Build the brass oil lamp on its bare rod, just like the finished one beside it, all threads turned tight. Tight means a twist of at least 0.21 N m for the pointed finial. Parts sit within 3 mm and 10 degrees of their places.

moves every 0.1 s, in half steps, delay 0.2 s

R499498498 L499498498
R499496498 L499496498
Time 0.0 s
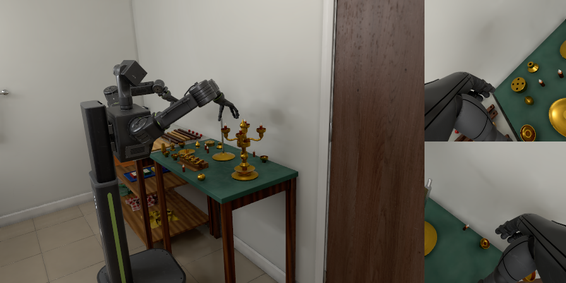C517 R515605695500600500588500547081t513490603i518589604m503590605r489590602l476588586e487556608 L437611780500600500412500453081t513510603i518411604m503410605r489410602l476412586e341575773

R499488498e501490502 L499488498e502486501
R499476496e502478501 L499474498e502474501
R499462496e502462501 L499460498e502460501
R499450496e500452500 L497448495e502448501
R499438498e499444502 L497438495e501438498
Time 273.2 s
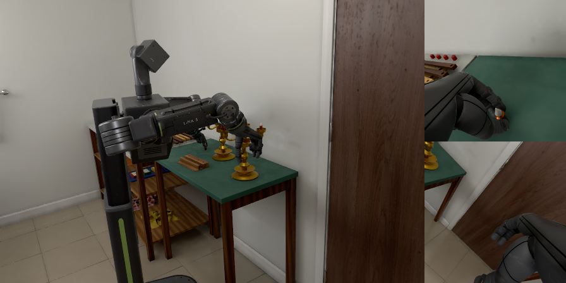C517 R523592500500600500579500561055t513505605i520573606m505573605r492534555l483533550e435559466 L479667775534594496487500401009t513475605i520453606m505452606r492466555l482467550e472585695

Lt501488497i499505498m500503498r500500497l501500498
Lt501489497
Lm500504498l501500498
Li498506498r500500498l500500498
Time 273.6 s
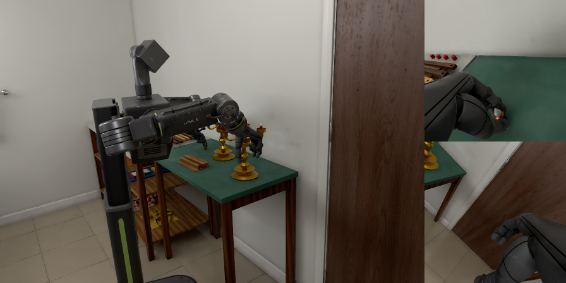C517 R523592500500600500579500561055t513505605i520573606m505573605r492534555l483533550e435559466 L479667775534594496487500401007t513474605i520454606m505453605r492466554l482467549e472585695

Lr500500498
hold
Lt501491497r500500498l500500498
L501500498
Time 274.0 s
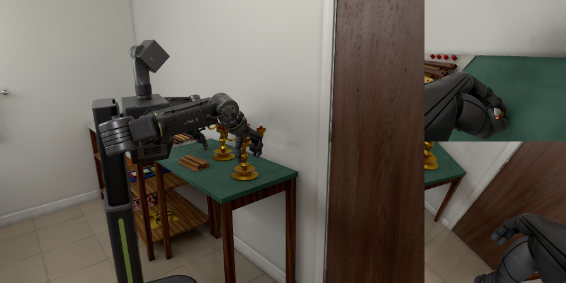C517 R523592500500600500579500561055t513505605i520573606m505573605r492534555l483533550e435559466 L479667775534594496487500401007t513473605i520455606m505453605r492466551l482467546e472585695

hold
Lr500499498l500499498
hold
hold
L498496499
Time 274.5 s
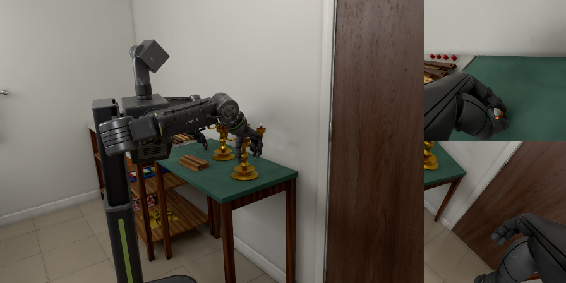C517 R523592500500600500579500561055t513505605i520573606m505573605r492534555l483533550e435559466 L480667775534594496487500401007t513473604i520455606m505453605r492466549l482466544e472585695

L498490499r500499499l500499499
L498472499
L496452499
L490434497498502499500
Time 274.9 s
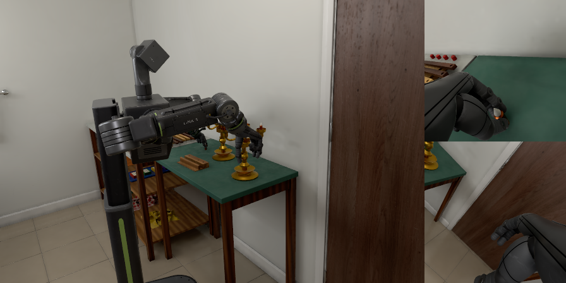C517 R523592500500600500579500561055t513505605i520573606m505573605r492534555l483533550e435559466 L480667775534594496487500401007t513473604i520455606m505453605r492465548l482465543e472585695

L483424495496506501500
Re502498501 L476410489493512504500e502428501
L471396484490516506500e499414498
L482380481492518506500
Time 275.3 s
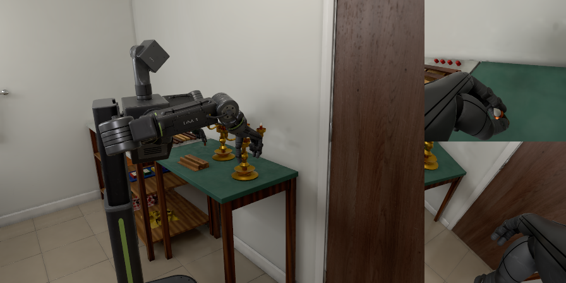C517 R523592500500600500579500561055t513505605i520573606m505573605r492534555l483533550e435559466 L478658775533594495486499401007t513473604i520455606m505453605r492465547l481465542e474578694

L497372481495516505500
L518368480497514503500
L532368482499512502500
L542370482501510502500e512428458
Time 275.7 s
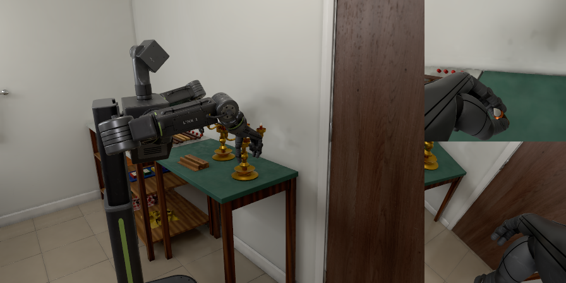C517 R523592500500600500579500561055t513505605i520573606m505573605r492534555l483533550e435559466 L476640772530595488477495403007t513473604i520455606m505453605r492465547l481465542e474564692

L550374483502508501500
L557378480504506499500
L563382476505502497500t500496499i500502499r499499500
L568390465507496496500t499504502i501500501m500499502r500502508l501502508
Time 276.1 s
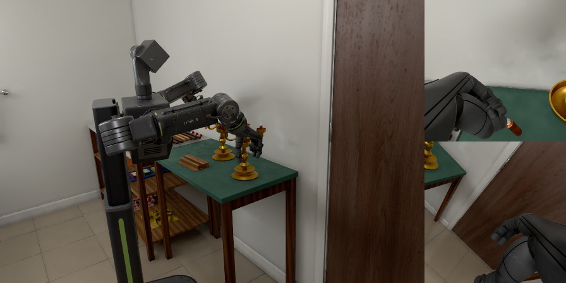C517 R523592500500600500579500561055t513505605i520573606m505573605r492534555l483533550e435559466 L482618769528595486471495404000t513468603i519459605m505456604r492465547l481465542e477552685

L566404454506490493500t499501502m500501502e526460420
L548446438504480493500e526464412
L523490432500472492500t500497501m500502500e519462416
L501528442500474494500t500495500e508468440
